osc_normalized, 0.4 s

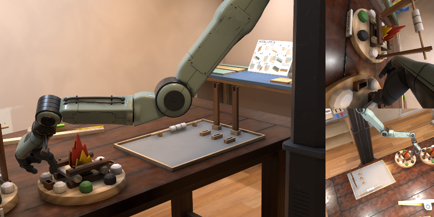R 607 418 989, 21 -49 -85, 83 54 -11, 31, tips 19 22 149, 19 91 150, 8 52 89, -14 48 80. Base. Camera -618 1059 1504, 70 -67 -25, -70 -71 -5

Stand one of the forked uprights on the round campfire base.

[-0.009, -0.071, 0.450, 0.058, -0.026, -0.087, 0.59, 0.000, 0.021, 0.000, 0.001, -0.020, 0.000, 0.000, 0.006, 0.008, 0.000, 0.006, 0.000, 0.000, 0.000, 0.000]
